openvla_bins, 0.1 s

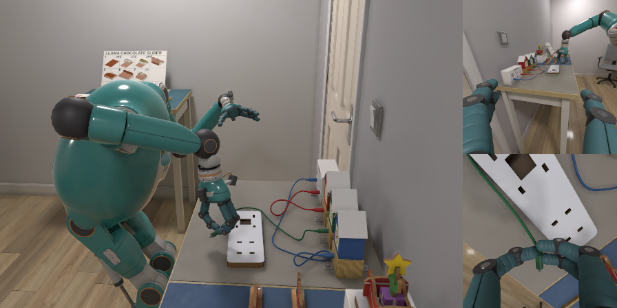R -27 199 1067, 16 95 25, 75 5 -65, 0, tips 0 -11 130, 12 3 129, -12 9 130. L 28 -133 1635, 22 42 -88, -97 22 -14, 126, tips 0 75 145, 12 -74 147, -12 -74 147. Base. Camera 623, -2 -93 -37

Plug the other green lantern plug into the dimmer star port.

135 123 137 129 160 142 0 128 128 128 128 128 128 128 128 128 128 128 128 128 128 128 255 128 128 128 128 128 128 128 128 128 128 128 128
